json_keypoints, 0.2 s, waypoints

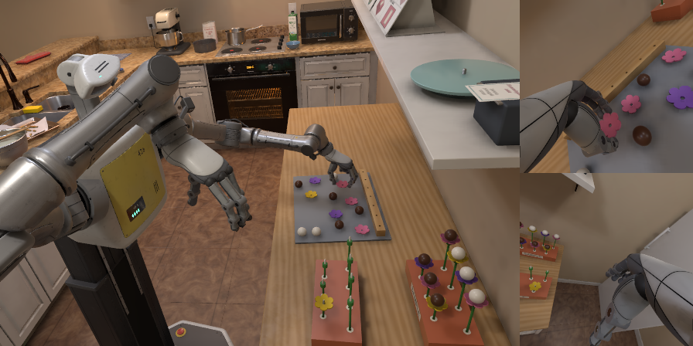R 464 -197 1348, 0 0 -100, 95 -32 0, 104, tips 9 -10 133, 25 112 135, 7 113 135, -11 113 131. L 590 623 865, 0 0 -100, -100 -4 0, 45, tips 14 -20 134, 26 -81 136, 6 -81 136, -11 -45 64. Base. Camera 754 -713 1776, -31 79 -53, 95 30 -11
{"right": {"points": [463.4, -197.0, 1468.4, 405.1, -177.4, 1348.2, 522.2, -217.3, 1348.5], "thumb": [8.8, -10.0, 133.1], "index": [24.9, 112.3, 134.9], "middle": [6.5, 112.7, 135.3], "ring": [-11.4, 113.1, 131.3]}, "left": {"points": [589.0, 622.0, 985.1, 557.1, 621.3, 864.9, 622.1, 623.7, 865.3], "thumb": [13.5, -19.6, 133.8], "index": [26.3, -80.7, 135.6], "middle": [6.4, -81.0, 135.6], "ring": [-10.6, -44.9, 63.6]}, "base": [0.0, 0.0, 0.000]}

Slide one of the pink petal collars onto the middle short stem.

{"right": {"points": [463.9, -197.3, 1468.1, 405.6, -177.4, 1348.0, 522.7, -217.3, 1348.3], "thumb": [8.8, -9.9, 133.1], "index": [24.9, 112.2, 134.9]}, "left": {"points": [590.9, 572.6, 1001.9, 566.2, 572.8, 881.8, 616.3, 573.2, 881.9], "thumb": [13.8, -26.3, 133.2], "index": [25.7, -77.2, 135.2], "middle": [6.5, -78.2, 135.1], "ring": [-10.6, -44.9, 63.5]}}
